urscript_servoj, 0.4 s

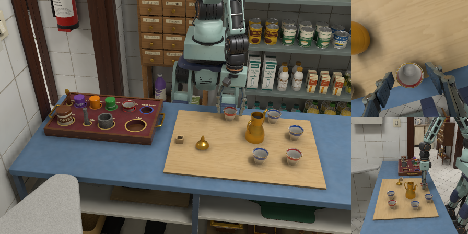R joints -15 30 3 120 -3 30 24, 424 122 61, 0 0 -100, -6 -100 0, 72. Torso joints 417. Base. Camera 1681 76 904, -81 -11 -58, -14 99 0
servoj([-0.2576, 0.5191, 0.0530, 2.1028, -0.0585, 0.5176, 0.4182])
rq_move(122)
set_torso([0.417])
set_base([0.000, 0.000, 0.0000])

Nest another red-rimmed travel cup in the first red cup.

servoj([-0.2569, 0.5173, 0.0532, 2.1040, -0.0583, 0.5187, 0.4175])
rq_move(174)
